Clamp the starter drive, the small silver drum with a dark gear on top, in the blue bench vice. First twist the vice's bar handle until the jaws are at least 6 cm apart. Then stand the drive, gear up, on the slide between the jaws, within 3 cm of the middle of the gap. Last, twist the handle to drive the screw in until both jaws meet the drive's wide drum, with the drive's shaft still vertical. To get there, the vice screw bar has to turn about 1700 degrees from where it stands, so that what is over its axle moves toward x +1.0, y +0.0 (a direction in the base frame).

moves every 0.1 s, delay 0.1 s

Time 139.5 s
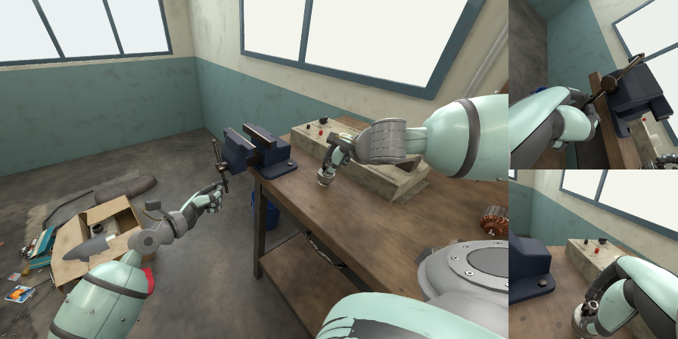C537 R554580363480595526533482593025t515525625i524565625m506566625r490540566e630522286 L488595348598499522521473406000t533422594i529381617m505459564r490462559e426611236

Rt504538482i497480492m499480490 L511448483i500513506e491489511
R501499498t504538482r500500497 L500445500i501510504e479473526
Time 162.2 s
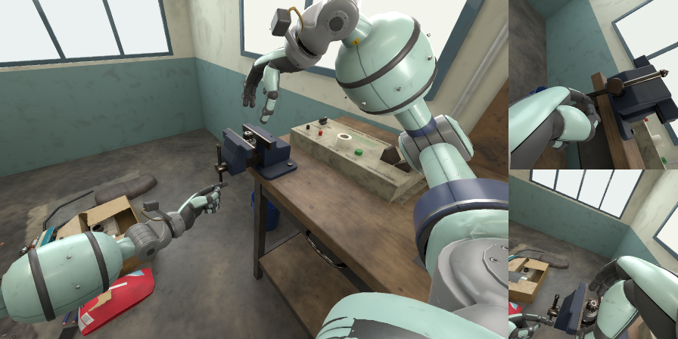C536 R504539358475597502458487590059t515510624i524584625m506584625r490540566e592547333 L484599352598498520519473406000t533422595i529387620m505459564r490462559e399571253

L494499512i500496498
L494498511
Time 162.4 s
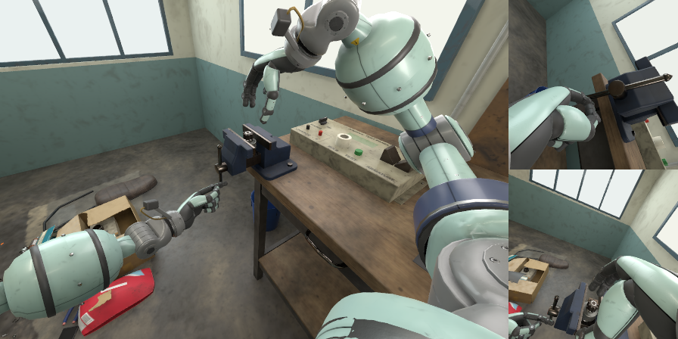C536 R504538358475597502458487590059t515510624i524584625m506584625r490540566e592547333 L483599354598498521519473406000t533422595i529390622m505459564r490462559e399568255

L496497509i501494497
L497497507i502492497
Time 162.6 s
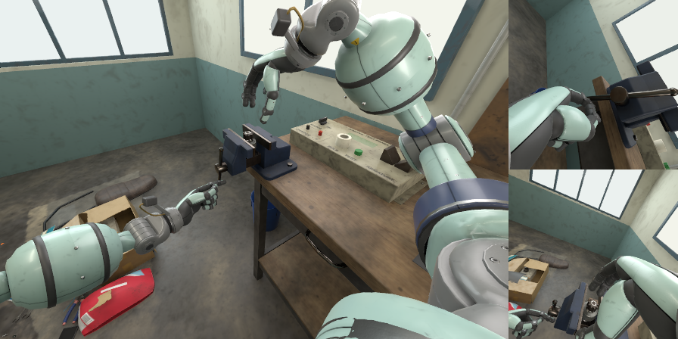C536 R504538358475597502458487590059t515510624i524584625m506584625r490540566e592547333 L481599356598498521519473406000t533422595i527395623m505459564r490462559e400565257

L498497505
L499497505i504489496
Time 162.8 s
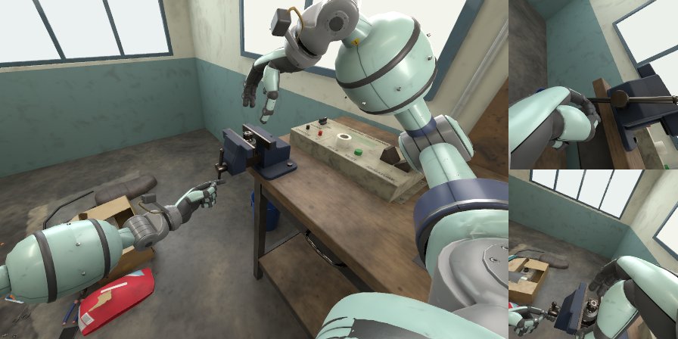C536 R504538358475597502458487590059t515510624i524584625m506584625r490540566e592547334 L480598357598498521519473406000t533422595i526398624m505459564r490462559e401563258

L499496505i504487495
L499496504500500500500i505486494
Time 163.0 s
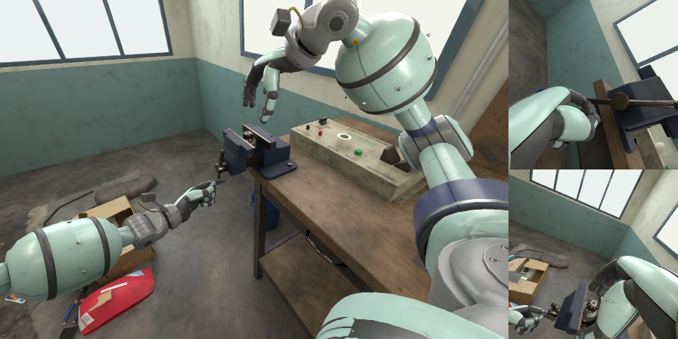C536 R504538358475597502458487590059t515510624i524584625m506584625r490540566e592547333 L480598358598498521519473406000t533422595i526398624m505459564r490462559e401562259

L499496504i506485494
L499496505i506484493
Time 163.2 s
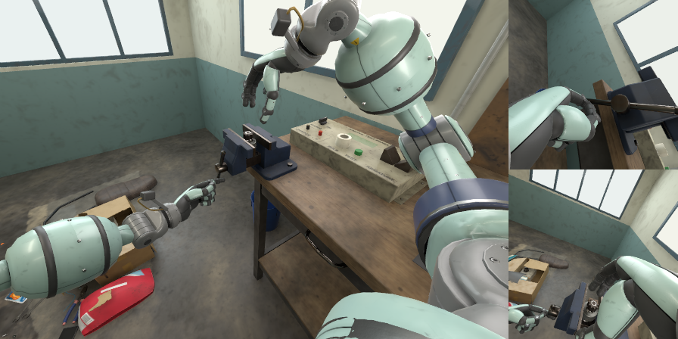C536 R504538358475597502458487590059t515510624i524584625m506584625r490540566e592547334 L480598359598498521519472406000t533422595i526398624m505459564r490462559e401561259

L498495505i507484493
L498495506i507483492
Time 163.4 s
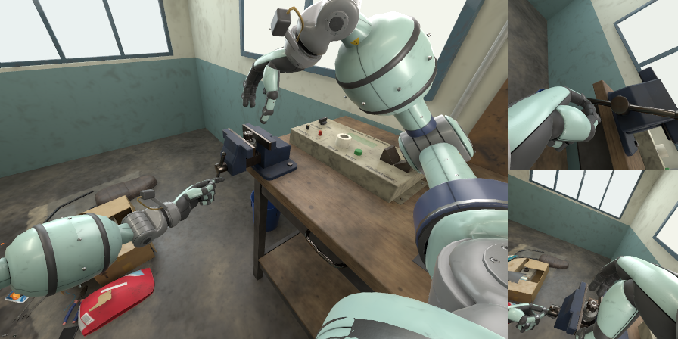C536 R504538358475597502458487590059t515510624i524584625m506584625r490540566e592547334 L479598359598498521519472406000t533422595i526398624m505459564r490462559e401560260

L498494506i507482492
L498494506i508481491
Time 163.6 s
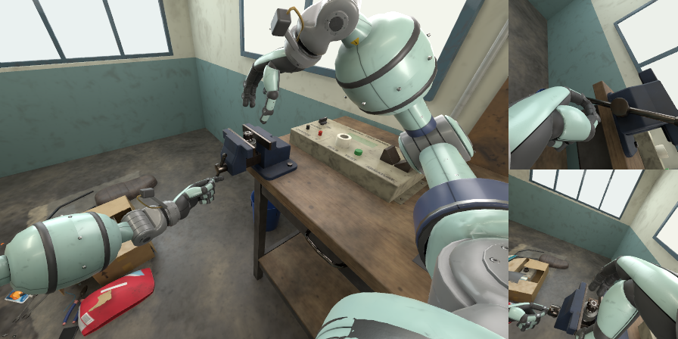C536 R504538358475597502458487590059t515510624i524584625m506584625r490540566e592547334 L479597360598498521519472406000t533422595i526398624m505459564r490462559e402559260

L498493506i509479490
L497493507
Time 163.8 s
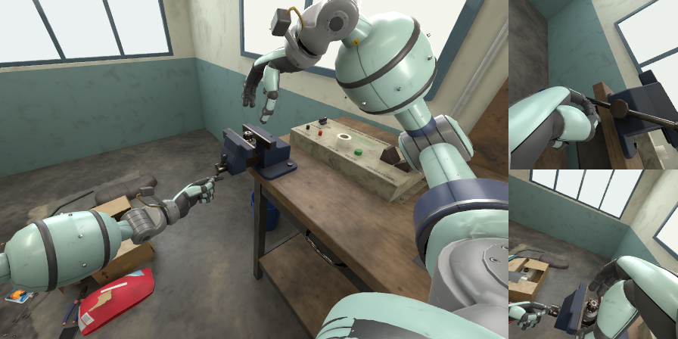C536 R504538358475597502458487590059t515510624i524584625m506584625r490540566e592547334 L479597360598498521519472406000t533422595i526398624m505459564r490462559e402559261

L497492508i510477489
L497491508i510476488
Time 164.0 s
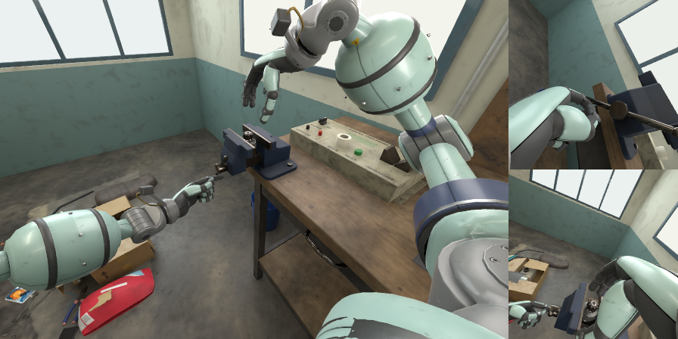C536 R504538358475597502458487590059t515510624i524584625m506584625r490540566e592547334 L478596361598498521519471406000t533422595i526397623m505459564r490462559e402558261

L497490508i511475487
L496490509
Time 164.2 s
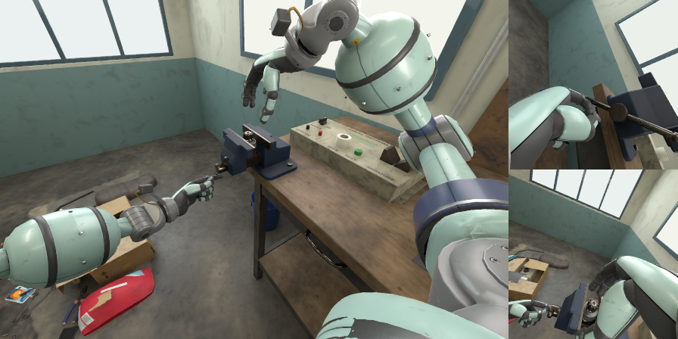C536 R504538358475597502458487590059t515510624i524584625m506584625r490540566e592547334 L478596361598498521519471406000t533422595i525396623m505459564r490462559e402557261

L496490510
L496490509i513475487
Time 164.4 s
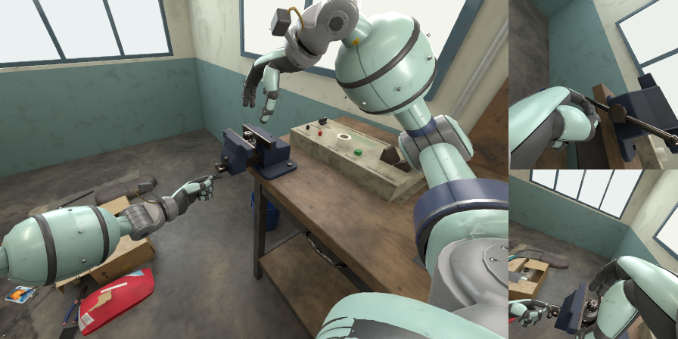C536 R504538358475597502458487590059t515510624i524584625m506584625r490540566e591547334 L478595362598499521519470406000t533422595i524396623m505459564r490462559e402556262

Li514473486
L497491509i516473485
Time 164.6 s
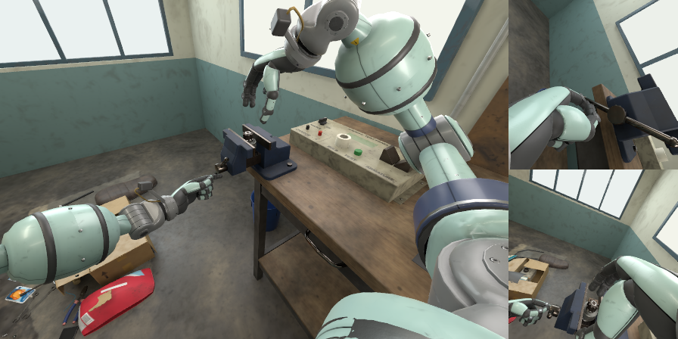C536 R504538358475597502458487590059t515510624i524584625m506584625r490540566e591547334 L478595362598499520519470407000t533422595i523397623m505459564r490462559e402555262

Li517473485
Li519472483
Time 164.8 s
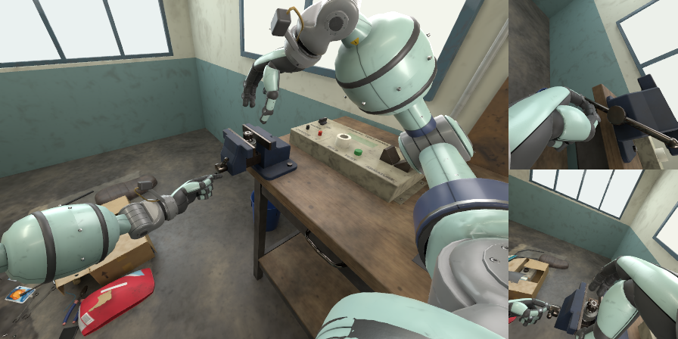C536 R504538358475597502458487590059t515510624i524584625m506584625r490540566e592547334 L478595362598499520519469407000t533422595i522397624m505459564r490462559e402555262

Li520470482
L500496503i521470482
L506504494i521471482
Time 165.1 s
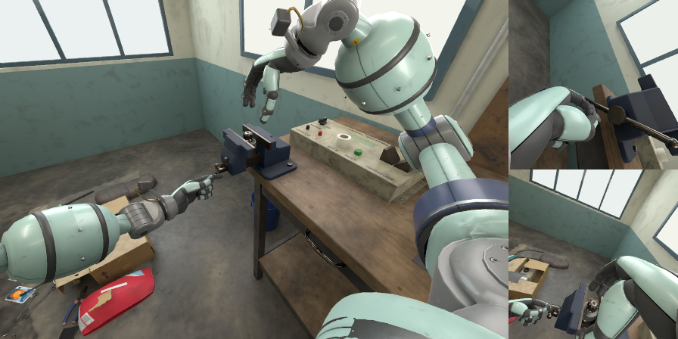C536 R504538358475597502458487590059t515510624i524584625m506584625r490540566e591547334 L478595362598499520519469407000t533422595i523397624m505459564r490462559e402555262

L508508487i521475483
L503506484i519479482
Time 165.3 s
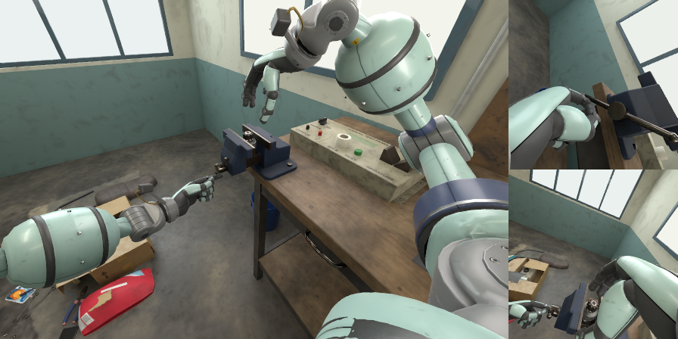C536 R504538358475597502458487590059t515510624i524584625m506584625r490540566e591547334 L479596360598498520519470407000t533422595i529386620m505459564r490462559e401558260

L491503480i515487487
L478500474i508495494e483496486
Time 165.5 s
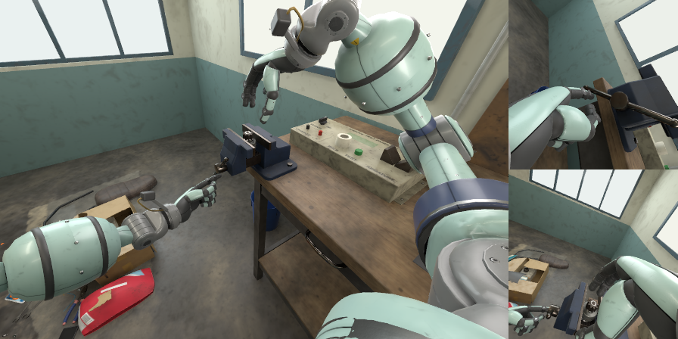C536 R504539358475597502458487590059t515510624i524584625m506584625r490540566e591547333 L480598356598498520519471406000t533422595i539374612m505459564r490462559e399562257

L467498471i504499498e478489482
L464500471i489513511e478485480
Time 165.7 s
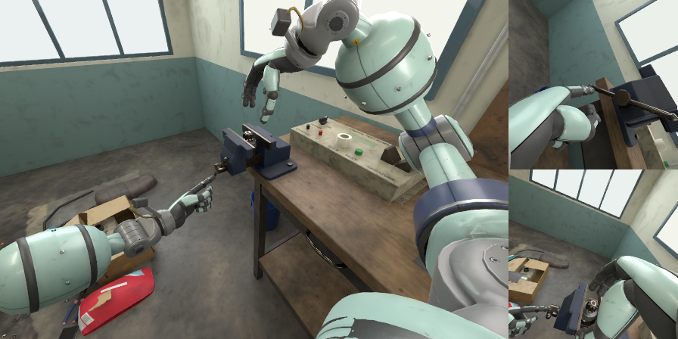C536 R504539358475597502458487590059t515510624i524584625m506584625r490540566e592547333 L476598352598498520519472406000t533422595i547368606m505459564r490462559e395562253

L468500475i484518514e483483485
L476499480i489517511e489484491
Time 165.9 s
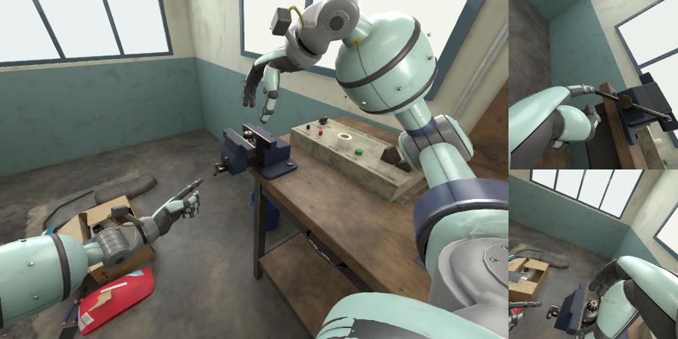C536 R504538358475597502458487590059t515510624i524584625m506584625r490540566e592547333 L468598346598498521520473406000t533422595i544372609m505459564r490462559e389560247

L486499487500500500500i492510505e496489498
L494499494i496505502e501492503
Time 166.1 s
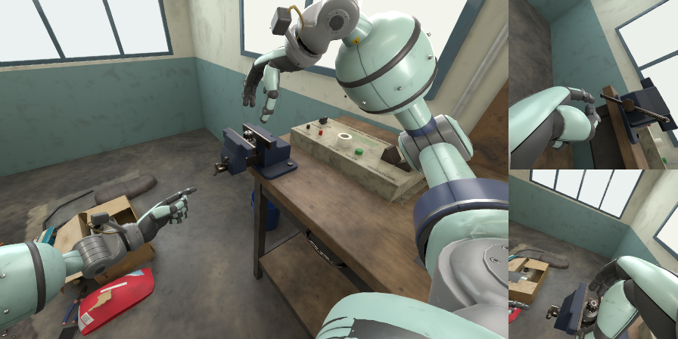C536 R504538358475597502458487590059t515510624i524584625m506584625r490540566e591547333 L462598342598498521519473406000t533422595i533385619m505459564r490462559e386557243

Le505496508
L502500498
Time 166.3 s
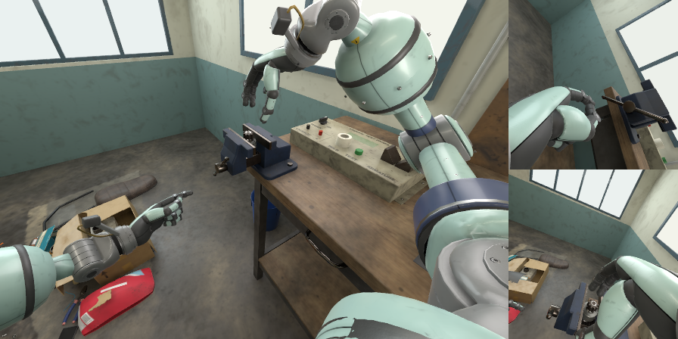C536 R504538358475597502458487590059t515510624i524584625m506584625r490540566e592547333 L460598341598498521520473406000t533422595i530389620m505459564r490462559e385556242

hold
hold
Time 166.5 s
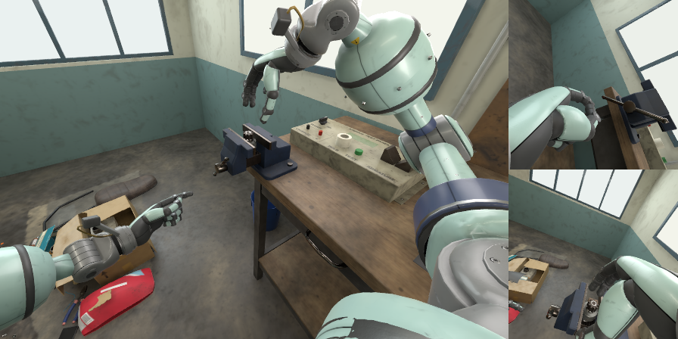C536 R504538358475597502458487590059t515510624i524584625m506584625r490540566e592547333 L460598341598498521519473406000t533422595i529390621m505459564r490462559e385556242

hold
hold
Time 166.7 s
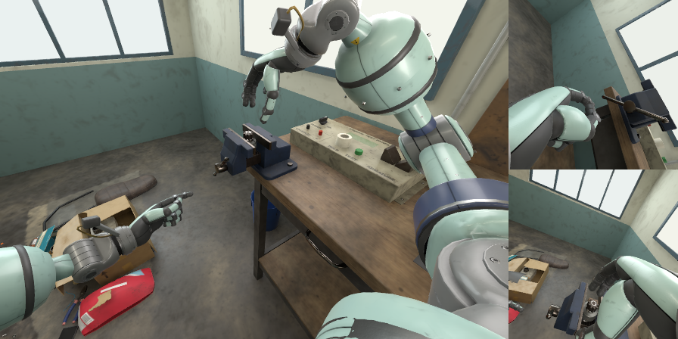C536 R504538358475597502458487590059t515510624i524584625m506584625r490540566e592547333 L460598341598498521519473406000t533422595i529390621m505459564r490462559e385556242

hold
hold
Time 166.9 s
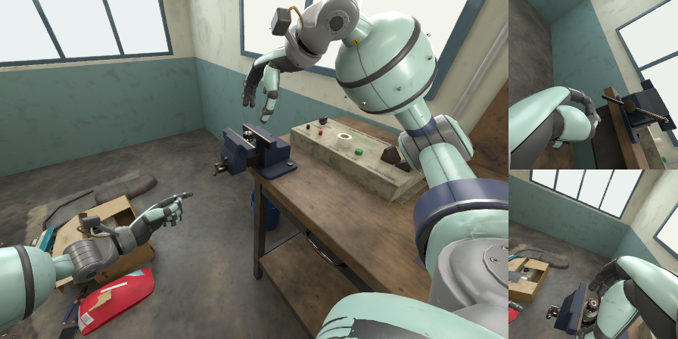C536 R504538358475597502458487590059t515510624i524584625m506584625r490540566e592547333 L460598341598498521519473406000t533422595i529390621m505459564r490462559e385556242

hold
hold
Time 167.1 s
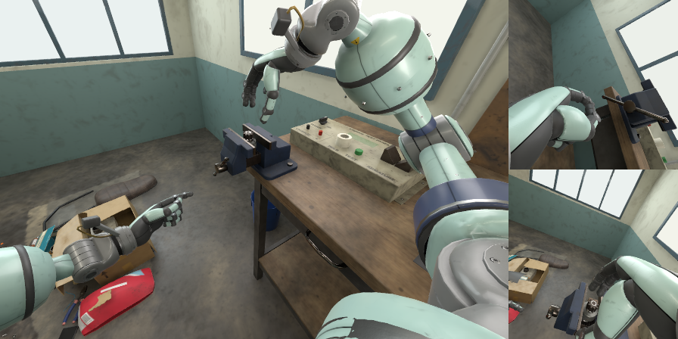C536 R504538358475597502458487590059t515510624i524584625m506584625r490540566e592547333 L460598341598498521519473406000t533422595i529390621m505459564r490462559e385556242

done
